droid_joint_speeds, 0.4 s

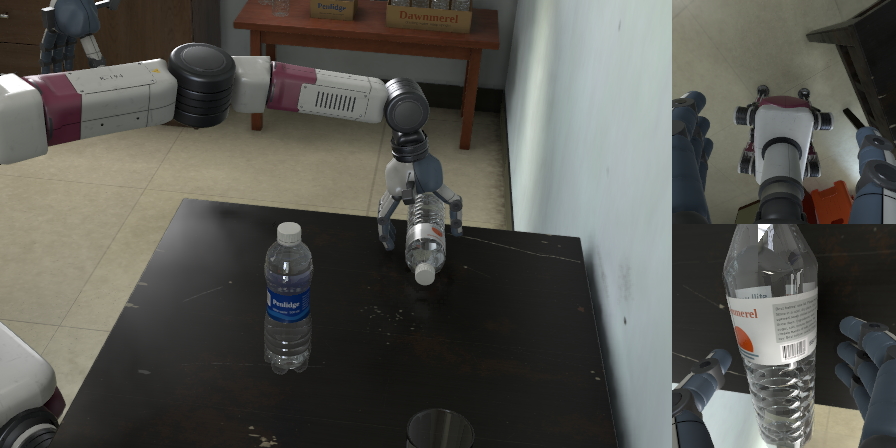R joints 104 5 -76 37 -102 69 11, 742 -522 42, 13 -16 -98, -60 77 -21, 95, tips 0 -58 145, 23 56 147, 0 55 147, -23 56 147. L joints 136 21 80 112 117 81 -4, 454 23 228, 0 0 -100, 0 -100 0, 126, tips 0 76 145, 23 -74 147, 0 -74 147, -23 -74 147. Torso joints 134. Camera -328 -1292 860, 63 57 -53, 69 -73 4

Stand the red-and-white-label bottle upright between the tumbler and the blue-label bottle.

[-0.03, 0.03, 0.00, -0.06, 0.00, -0.01, 0.03, 0.30, 0.000, 0.019, 0.000, 0.000, -0.009, 0.000, 0.000, -0.009, 0.000, 0.000, -0.007, 0.000, 0.00, 0.00, 0.00, 0.00, 0.00, 0.00, 0.00, 0.00, 0.000, 0.000, 0.000, 0.000, 0.000, 0.000, 0.000, 0.000, 0.000, 0.000, 0.000, 0.000, 0.000]
